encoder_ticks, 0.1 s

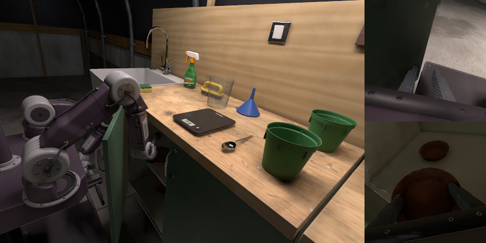R joints 1 43 129 135 46 8, 510 -67 622, 62 49 -61, 62 -79 -1, 102. L joints 5 101 121 115 66 -48, 208 -17 398, 8 -83 -56, -100 -9 0, 33. Torso joints 374. Camera 82 -741 1196, 57 70 -42, 80 -59 10
2065,2537,3514,3588,2573,2136,102,2106,3201,3428,3353,2798,1502,33,374

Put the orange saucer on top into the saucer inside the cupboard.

2061,2540,3522,3612,2587,2096,110,2106,3202,3428,3353,2798,1502,33,374
